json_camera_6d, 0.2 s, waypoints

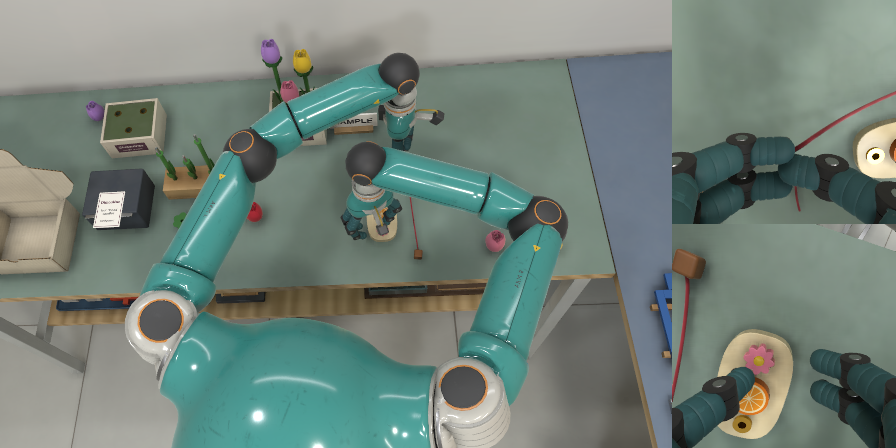R 74 2 1236, 10 44 89, -93 35 -7, 37, tips 0 -29 147, 12 26 147, -12 25 147. L 137 -158 1280, 11 46 88, -22 88 -43, 0, tips 0 5 130, 12 -2 131, -12 -2 131. Base. Camera 1908, -9 -45 -89
{"right": {"position": [0.074, 0.002, 1.236], "rotation": [0.344, 0.825, -0.448, -0.934, 0.350, -0.074], "gripper": 0.037, "thumb": [0.000, -0.029, 0.147], "index": [0.012, 0.026, 0.147], "middle": [-0.012, 0.025, 0.147]}, "left": {"position": [0.137, -0.158, 1.280], "rotation": [0.969, 0.146, -0.199, -0.219, 0.878, -0.425], "gripper": 0.000, "thumb": [0.000, 0.005, 0.130], "index": [0.012, -0.002, 0.131], "middle": [-0.012, -0.002, 0.131]}, "base": [0.000, 0.000, 0.000]}

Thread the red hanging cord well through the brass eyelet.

{"right": {"position": [0.084, -0.010, 1.239], "rotation": [0.186, 0.872, -0.454, -0.979, 0.206, -0.006], "gripper": 0.073, "thumb": [0.000, -0.047, 0.146], "index": [0.012, 0.045, 0.147], "middle": [-0.012, 0.045, 0.147]}, "left": {"position": [0.137, -0.171, 1.249], "rotation": [0.991, -0.100, -0.089, 0.046, 0.877, -0.479], "gripper": 0.000, "thumb": [0.000, 0.002, 0.128], "index": [0.012, 0.000, 0.129], "middle": [-0.012, 0.001, 0.129]}, "base": [-0.001, 0.000, 0.000]}
